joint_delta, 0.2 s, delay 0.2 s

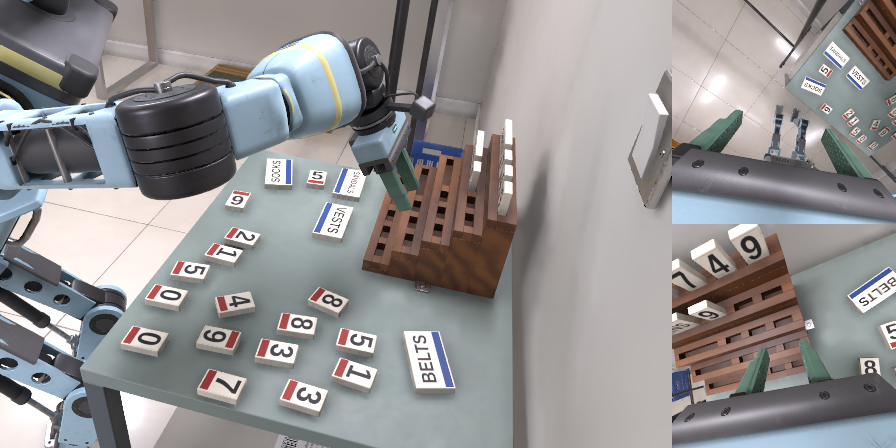R joints 146 39 -109 92 79 -77 -94, 653 -260 136, 47 -17 -86, -50 -86 -11, 43. L joints 167 25 -94 73 -53 115 -125, 474 154 384, 0 0 -100, 0 -100 0, 110. Torso joints 331. Base. Camera 356 -959 594, 22 79 -58, 97 -21 8

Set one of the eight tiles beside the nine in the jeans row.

R458623531442787374345500 L500500500499500501499500 B500500500
